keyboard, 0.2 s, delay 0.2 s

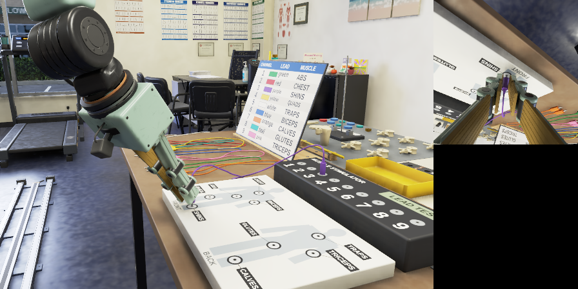R -65 267 669, 41 81 42, -77 5 64, 12. Base. Camera 1117, 0 25 97, 100 0 0

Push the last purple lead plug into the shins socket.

> f4 s1 x12
